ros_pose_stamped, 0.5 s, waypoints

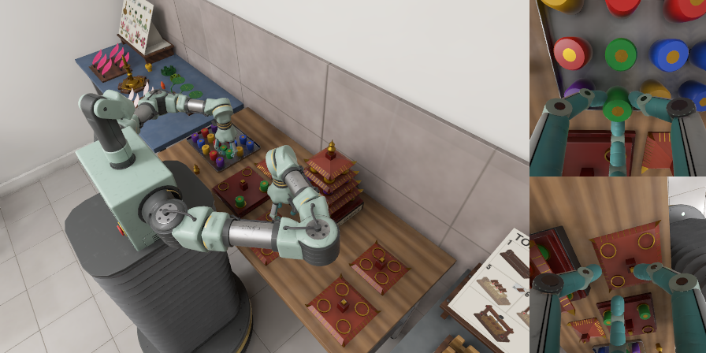R 378 -249 190, 0 0 -100, -71 71 0, 45, tips 0 -31 147, 27 15 147, -27 15 147. L 479 243 55, 0 0 -100, 86 50 0, 30, tips 0 23 145, 20 -11 146, -20 -11 145. Base. Camera -65 -787 1118, 39 56 -73, 78 -63 -6
right_pose: {position: {x: 0.3778, y: -0.2494, z: 0.1902}, orientation: {x: -0.381, y: 0.924, z: 0.001, w: 0.001}}
right_gripper: {position: 0.0455}
right_thumb: {thumb_x: 0.0000, thumb_y: -0.0309, thumb_z: 0.1468}
right_index: {index_x: 0.0267, index_y: 0.0151, index_z: 0.1469}
right_middle: {middle_x: -0.0267, middle_y: 0.0151, middle_z: 0.1469}
left_pose: {position: {x: 0.4790, y: 0.2427, z: 0.0553}, orientation: {x: -0.499, y: -0.867, z: -0.001, w: 0.003}}
left_gripper: {position: 0.0297}
left_thumb: {thumb_x: 0.0000, thumb_y: 0.0230, thumb_z: 0.1453}
left_index: {index_x: 0.0199, index_y: -0.0113, index_z: 0.1455}
left_middle: {middle_x: -0.0198, middle_y: -0.0111, middle_z: 0.1453}
base: {forward: 0.0000, left: 0.0000, turn_left: 0.000}

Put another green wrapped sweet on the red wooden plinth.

right_pose: {position: {x: 0.3776, y: -0.2494, z: 0.1903}, orientation: {x: -0.381, y: 0.924, z: 0.001, w: 0.001}}
right_gripper: {position: 0.0463}
right_thumb: {thumb_x: 0.0000, thumb_y: -0.0311, thumb_z: 0.1473}
right_index: {index_x: 0.0271, index_y: 0.0152, index_z: 0.1470}
right_middle: {middle_x: -0.0270, middle_y: 0.0152, middle_z: 0.1470}
left_pose: {position: {x: 0.4117, y: 0.1714, z: 0.0866}, orientation: {x: -0.499, y: -0.867, z: -0.001, w: 0.003}}
left_gripper: {position: 0.0149}
left_thumb: {thumb_x: 0.0000, thumb_y: 0.0064, thumb_z: 0.1383}
left_index: {index_x: -0.0014, index_y: 0.0013, index_z: 0.1335}
left_middle: {middle_x: 0.0011, middle_y: 0.0004, middle_z: 0.1334}
base: {forward: 0.0000, left: 0.0001, turn_left: 0.000}
